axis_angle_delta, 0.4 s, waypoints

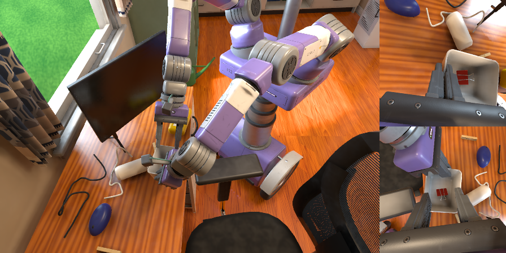R 614 41 186, 49 26 -83, 74 -63 24, 46. L 684 79 119, 25 -51 -82, -79 -60 14, 6. Camera 805 412 742, -39 -51 -76, -75 66 -6

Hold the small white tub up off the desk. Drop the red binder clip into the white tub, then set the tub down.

right position: -5.7 -2.1 3.2; rotation: 0.01 0.01 -1.00 6.8; gripper: 8.6
left position: 1.0 1.6 -0.7; rotation: 0.05 0.00 1.00 8.2; gripper: 0.4
